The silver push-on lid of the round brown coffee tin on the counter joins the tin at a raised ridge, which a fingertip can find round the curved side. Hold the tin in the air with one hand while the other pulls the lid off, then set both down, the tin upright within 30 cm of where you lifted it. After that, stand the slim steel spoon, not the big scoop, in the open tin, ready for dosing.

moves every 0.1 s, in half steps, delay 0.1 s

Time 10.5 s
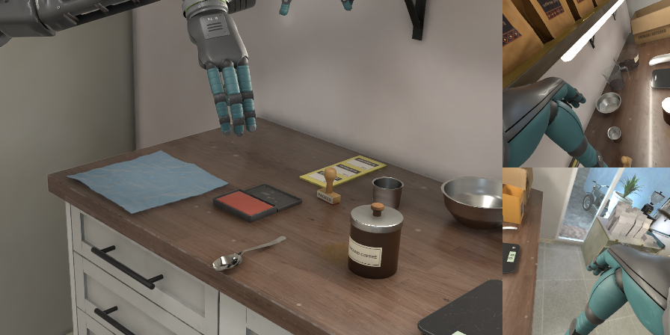C522 R498589533515599503520500402096t515488623i521606624m504606625r487607622e398564573 L532572639511599487401512508096t515512623i521394624m504394625r487393622e492580721

hold
R500504500 L500504500
R500512500e500512500 L500512500e500512500
R500524500e500524500 L500524500e501524498
R500534500e500536500 L500534500e501538498
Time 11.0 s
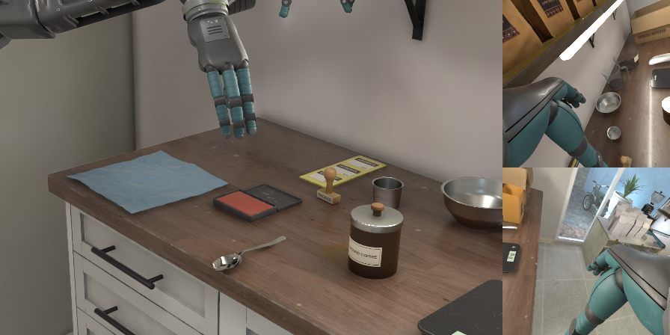C522 R498592533515599503519500402096t515488623i521606624m504606625r487607622e398566573 L532575639511599487401512508096t515512623i521394624m504394625r487393622e492582721

R500542500e500542500 L500544500e499542502
R500554500e499546502 L500554500e496544507
R500554500e498546504 L499552502e496542507
R500546500e499544502 L500546500e498542504
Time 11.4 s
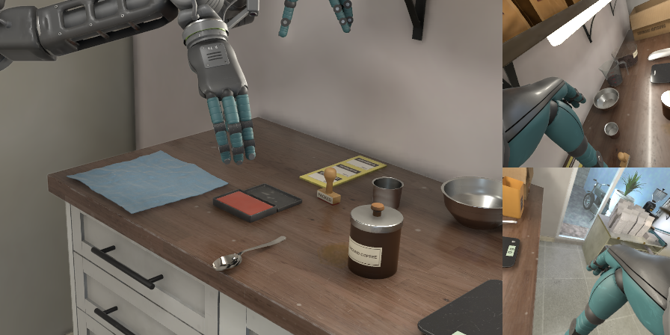C522 R498602533515599503519500402096t515488623i521606624m504606625r487607622e398576573 L532585639510599487401512508096t515512623i521394624m504394625r487393622e491591722

R500542500e500542500 L500542500e500542500
R500542500e500542500 L500542500e500542500
R500540500e500542500 L500540500e501542498
R500542500e500542500 L500540500e501542498
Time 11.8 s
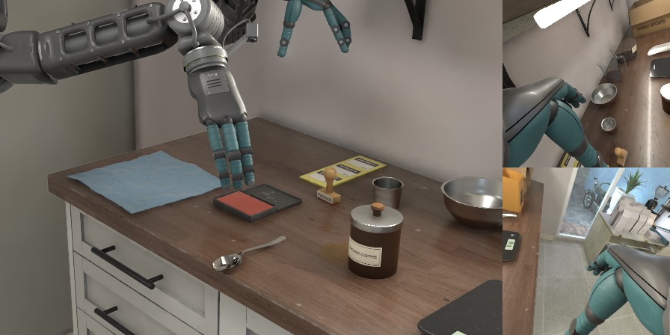C522 R498611533515599503519500402096t515488623i521606624m504606625r487607622e398584573 L532594639511599487401512508096t515512623i521394624m504394625r487393622e491600723

R500540500e500542500 L500540500e501542498
R500542500e500542500 L500542500e500542500
R500542500e500542500 L500542500e500542500
R500542500e500542500 L500542500e500542500
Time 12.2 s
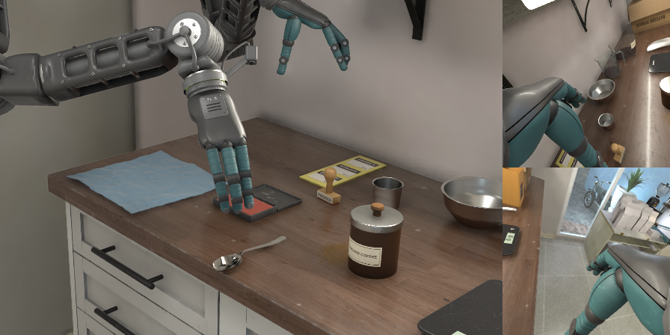C522 R498620533515599503519500402096t515488623i521606624m504606625r487607622e398593573 L532603639511599487401512508096t515512623i521394624m504394625r487393622e491609723

R500542500e500542500 L500542500e501542498
R500542500e500542500 L500542500e501542498
R500540500e500542500 L500540500e501544498
R500540500e500542500 L500540500e501544498
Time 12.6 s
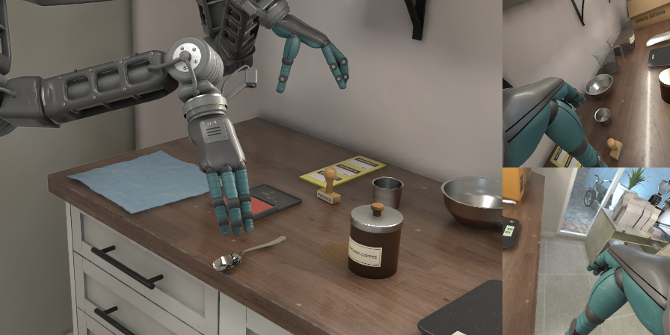C522 R498629533515599503519500402096t515488623i521606624m504606625r487607622e398602573 L532612639511599487401512508096t515512623i521394624m504394625r487393622e491618722

R500540500e500542500 L500540500e501544498
R500536500e501542498 L500536500e503544495
R500528500e502536496 L500528500e505540491
R500514500e501522498 L500516500e504524493
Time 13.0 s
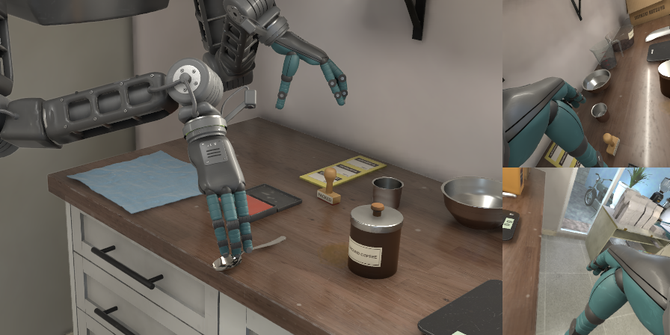C522 R498636533515599503519500402096t515488623i521606624m504606625r487607622e398611573 L532619639511599487401512508096t515512623i521394624m504394625r487393622e492627721

R500504500
hold
hold
hold
hold
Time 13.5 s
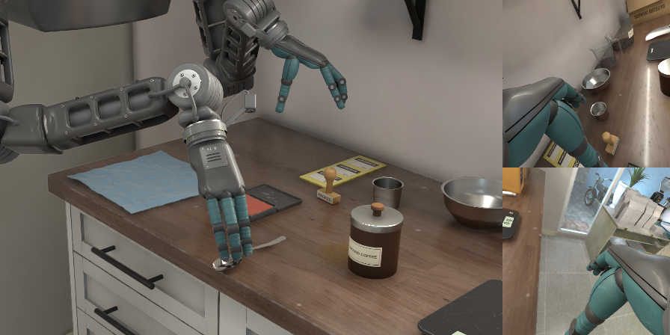C522 R498637533515599503519500402096t515488623i521606624m504606625r487607622e398612573 L532620639511599487401512508096t515512623i521394624m504394625r487393622e492627721

Lm500501500
Li498500500m500515500r500508501
Li496500500m500547485r500538496
Li495500500m501554465r502562471
Lm502539454r503551451
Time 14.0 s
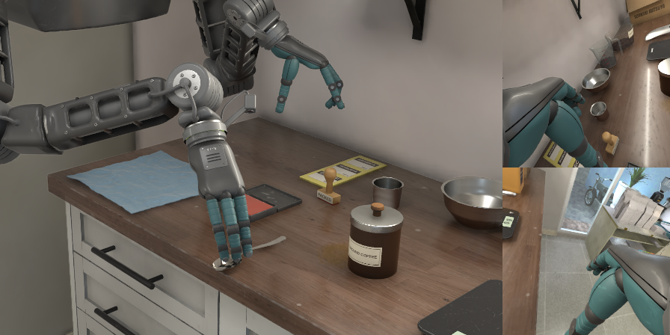C522 R498637533515599503519500402096t515488623i521606624m504606625r487607622e398612573 L532620639511599487401512508079t515512623i517394624m504441608r487437614e492627721

Li498500500m502516466r503523452
Lm501504484r501504474
Lr500500492
Lr500500498
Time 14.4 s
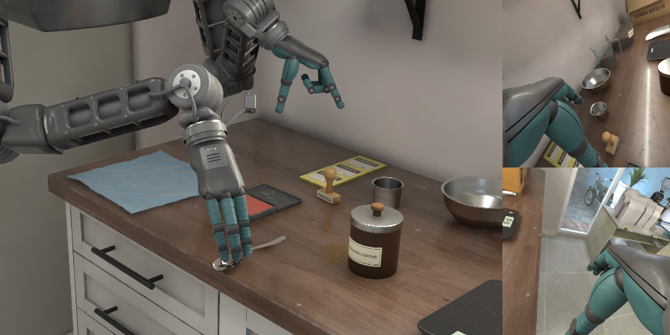C522 R498637533515599503519500402096t515488623i521606624m504606625r487607622e398612573 L532620639511599487401512508072t515512623i515395624m506456575r490460567e492627721

R504502502501500498500 L502500496t500489501i500511501
R509502505501500494500 L503498490497500501500i500511502
R518506512505498487500 L507498479495500502500t500488500i500512499
R530510521507496479500 L510496464494500503500t500490496i500512490
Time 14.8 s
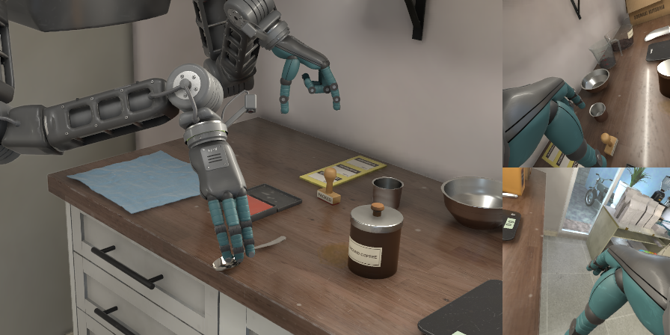C522 R500637534520598505520501402096t515488623i521606624m504606625r487607622e398612574 L533620637510598485401511508054t515500624i515407625m506456575r490460566e492628719

R540514526508494472500 L513496450491500504500t500488489i500513485
R549516531508494468500 L516494436488500505500t501488484i501511485
R552518535510494464500 L518494428486498504500t501490487i501510492
R552518535511494463500 L521492423486498504500t500491493i500503497e531492446
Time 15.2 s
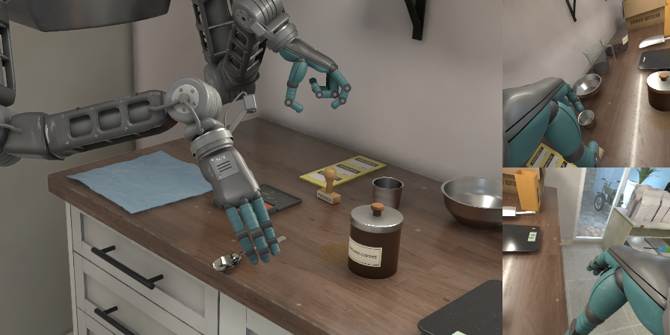C522 R510640541540591512524502403096t515488623i521606624m504606625r487607622e397616579 L536618624507597478401508506029t516485609i516424608m506456575r490460566e493628708

R552518535511494463500 L521492423486500506500t500497497i501504499e557484458
R554520536510494464500 L523492424484500505500t500498499i500501500e559480461
R554520536510494464500 L520492425484500505500t500497499i500505499m500500499r500500499e547482459
R552518535510496464500 L518492424486500506500t500497500i500501500r499500500e542480459
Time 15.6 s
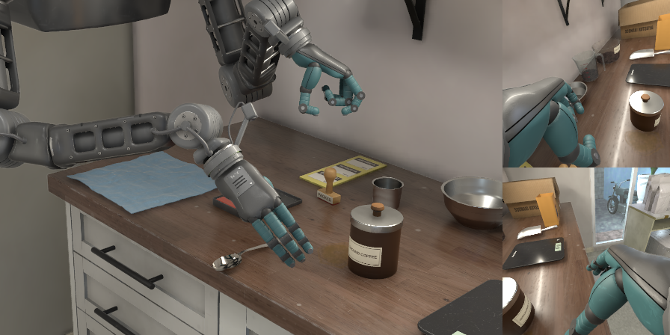C522 R522644549561576521530502404096t515488623i521606624m504606625r487607622e398620586 L540617608503595468400505505022t516480606i517428607m506456574r490460566e504625699

R553520533511496463500e511510526 L520492425486500506500t500497500i500504499r500500499e540478460
R555520534511494463500e511504513 L522494425486498506500t501499500i500499500r500500501e539476462
R551520532509494466500e517500507 L518494433486498506500m500500501e526480464
R547518530508494468500e522502514 L515494442486500504500e516484470
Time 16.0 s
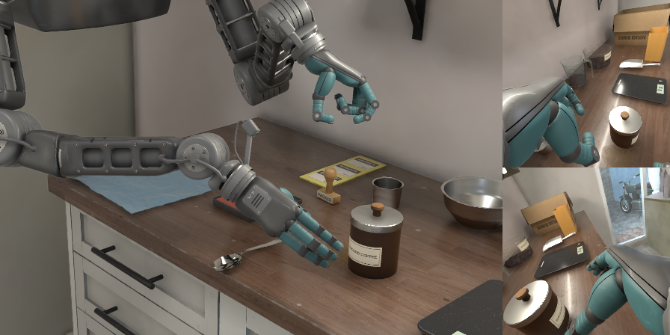C522 R533647555576559528533502406096t515488623i521606624m504606625r487607622e400621589 L544616593500592460400502504019t517477606i517429607m506456574r490460566e510621692

R539514525507496474500e522502519 L511496458492500502500e518486480
R526510519505498482500 L507498474495500502500e521486491
R513504509503498490500 L506498485e515490497
R505502503 L501500494e506496501
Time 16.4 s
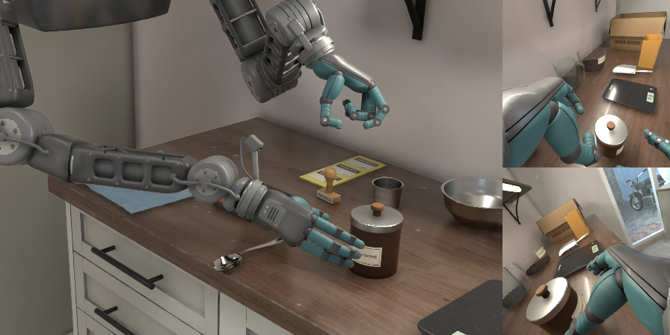C522 R540649560584544532536500407096t515488623i521606624m504606625r487607622e404622592 L546615585499589455400500504020t517477606i517428607m506456575r490460567e515617687

hold
hold
hold
R507502508
R517504516
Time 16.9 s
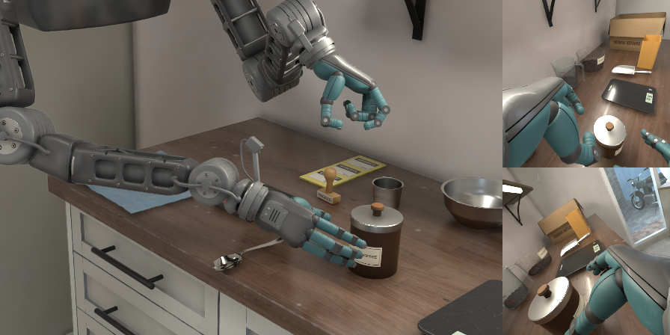C522 R541649560584544532536500407096t515488623i521606624m504606625r487607622e405621593 L546615585498589455400500504020t517477606i517428607m506456575r490460567e515617687

R533512527
R549520531
R560528532
R560528528e568482525
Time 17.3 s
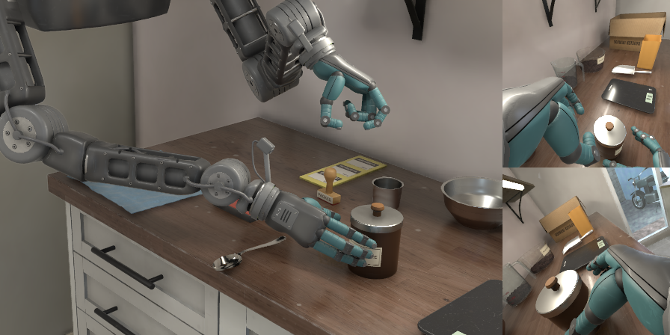C522 R548652566584544533536500407096t515488623i521606624m504606625r487607622e415620599 L546615585498589455400500504020t517477606i517428607m506456575r490460567e515617687

R547522518e552482512
R528514511e535486507
R513508505e518492505
Re506496501
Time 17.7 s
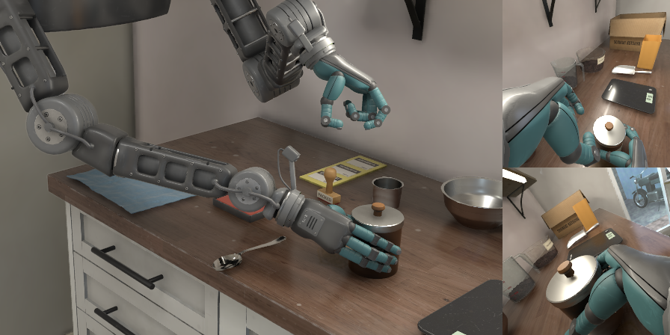C522 R557656569584544533536500407096t515488623i521606624m504606625r487607622e423617601 L546615585498589455400500504020t517477606i517428607m506456575r490460567e515617687

hold
hold
hold
Rt500505501i500495501m500494500r500494500
Rt500512501i500488501m500488500r500488500
